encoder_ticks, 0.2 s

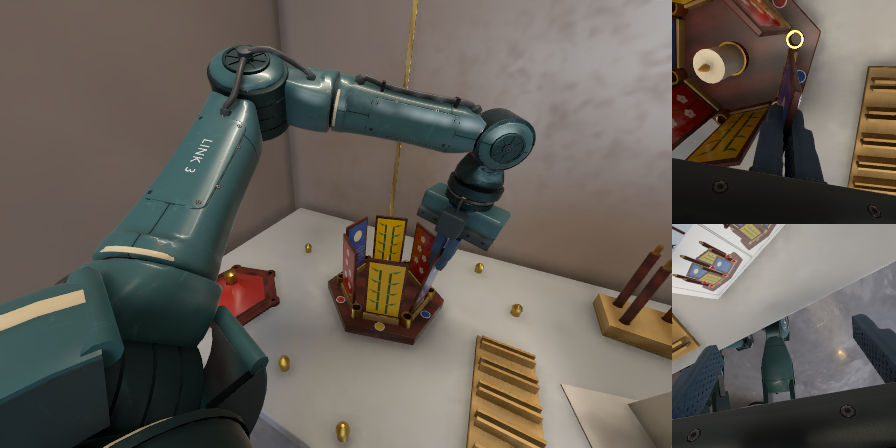R joints 116 61 -92 124 -67 100 -114, 341 -230 178, 0 0 -100, 0 -100 0, 110. L joints 129 32 -122 97 115 -86 55, 468 190 163, 2 17 -98, 3 -98 -17, 4. Torso joints 257. Base. Head 45 29. Camera 94 64 431, 62 62 -49, 71 -71 0
3368,2737,1007,3461,1283,3191,745,110,3514,2411,660,3147,3351,1068,2673,4,257,0,0,2048,2559,2380

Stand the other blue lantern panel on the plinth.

3368,2737,1007,3461,1284,3190,745,110,3512,2400,658,3150,3344,1069,2685,0,257,0,0,2048,2559,2380
